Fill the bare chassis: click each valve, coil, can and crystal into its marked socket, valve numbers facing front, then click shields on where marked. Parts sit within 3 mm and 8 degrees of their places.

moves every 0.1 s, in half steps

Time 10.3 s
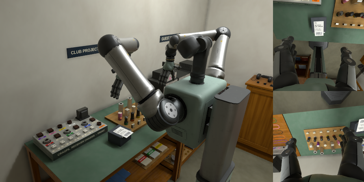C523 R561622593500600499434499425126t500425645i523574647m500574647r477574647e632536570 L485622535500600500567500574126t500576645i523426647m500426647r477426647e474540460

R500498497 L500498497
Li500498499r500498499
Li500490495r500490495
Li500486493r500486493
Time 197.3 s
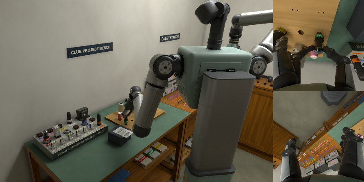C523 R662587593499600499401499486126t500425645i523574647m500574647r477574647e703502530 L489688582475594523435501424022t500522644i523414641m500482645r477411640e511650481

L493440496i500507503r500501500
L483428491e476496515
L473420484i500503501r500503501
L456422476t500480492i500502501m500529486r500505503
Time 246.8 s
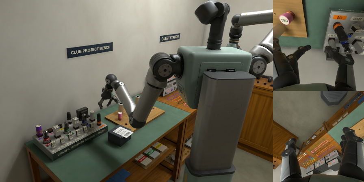C523 R662587593499600499401499486126t500425645i523574647m500574647r477574647e703502530 L451671582477595521435501424043t500531644i523398630m500470647r477400632e506648499

L586514555501500501500r500497498
L583524555503500503500r500496496
L580532553r500498498
L566542541
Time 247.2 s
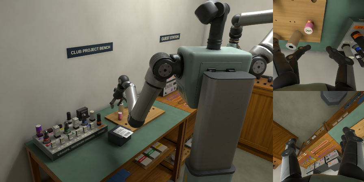C523 R662587593499600499401499486126t500425645i523574647m500574647r477574647e703502530 L470676594475594522436500423043t500531644i523398629m500470647r477398629e505648500

L545550528
L527546516
L513540507
L503528500
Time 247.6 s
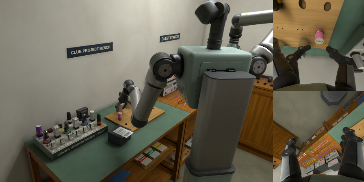C523 R662587593499600499401499486126t500425645i523574647m500574647r477574647e703502530 L476686599475594522436501424043t500531644i523398629m500470647r477397629e510649502

L500516497
L499506496
hold
hold
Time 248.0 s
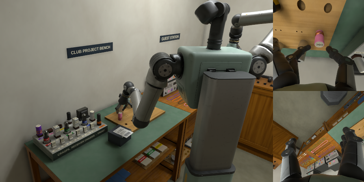C523 R662587593499600499401499486126t500425645i523574647m500574647r477574647e703502530 L476688598475594522435501424043t500531644i523398629m500470647r477397629e511649502

hold
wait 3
L499508499
L497518497t500499501m500502500
L497524497t500498500m500505499
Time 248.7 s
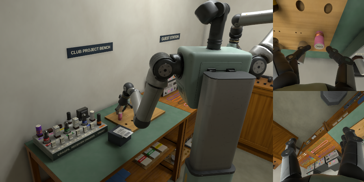C523 R662587593499600499401499486126t500425645i523574647m500574647r477574647e703502530 L476691598475594522435501424042t500531645i523398629m500471647r477397629e513650502

L497524497t500489497i500503503m500518495r500504504
L499518499t500498500i500499500m500502500r500500501
L500512497t500496500m500501501
L500506497t500494499i500500501m500510498
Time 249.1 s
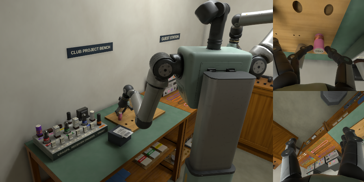C523 R663587593499600499401499486126t500425645i523574647m500574647r477574647e703502530 L476695598475594522435501424032t500526644i523397629m500477646r477399630e515650502

Lt500477492i500505504m500534484r500502502
Lt500464482i500506505m500550466r500505504
Lt500462479i500508507m500550463r500508506
L499496499t500463481i500506505m500548467r500507506
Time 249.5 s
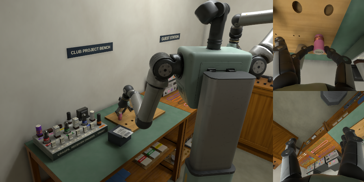C523 R662587593499600499401499486126t500425645i523574647m500574647r477574647e703502530 L476695598475594522435501424024t500523644i523406637m500481645r477405635e515650501

L499490499t500469485i500508505m500542474r500507505
L499482499t500475490i500508506m500536482r500507504
L500472497t500481493m500528487r500507504
L500464497t500483494i500499500m500527489r500507504
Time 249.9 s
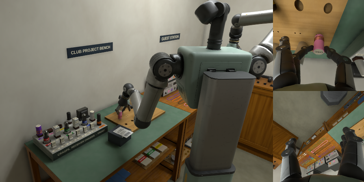C523 R662587593499600499401499486126t500425645i523574647m500574647r477574647e703502530 L476691598475594522435501424025t500523644i523415643m500480646r477413640e513650501

L499450496r500507504
L492436494t500482494m500527488r500507504
L482424487i500499499r500506503
L469418480e456486507
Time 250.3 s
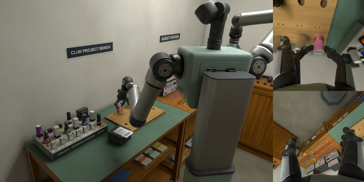C523 R662587593499600499401499486126t500425645i523574647m500574647r477574647e703502530 L473676597475594522435501424026t500523644i523415642m500480646r477420644e506648501

L449418472t500480493i500497498m500530486e460486506
L435426463t500476490m500536481r500502500e470488504
L422440456t500472487m500540476e480492500
L414454450t500469484m500545471e487494501
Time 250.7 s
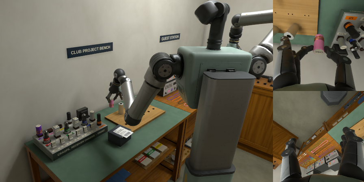C523 R662587593499600499401499486126t500425645i523574647m500574647r477574647e703502530 L458662589475594523435501424025t500523644i523414642m500480646r477423645e500646502

L410466449500500500500t500466481m500548466e493496504
L405472447t500466482m500548467e493496507
L404482446500500500500m500549466e493494513
L404488446t500464480m500552461e490492516
